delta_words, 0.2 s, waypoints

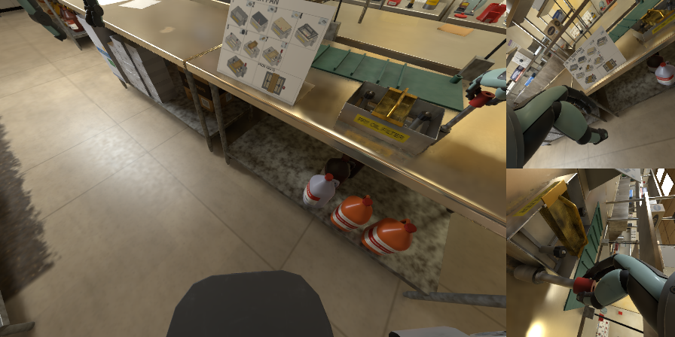R 586 245 389, 59 76 28, -40 -2 92, 19, tips 13 23 105, 21 55 106, 5 53 105. L -238 79 290, 0 100 0, -35 0 -94, 40, tips 13 -13 105, 20 -66 105, 5 -65 105. Base. Camera 1287, 1 83 56, 100 -1 0

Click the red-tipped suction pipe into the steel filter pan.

R down 5 close 15t503525491i497484494m500491497 L right 0 tipaway 0 open 1t500500500i500500500m500500500
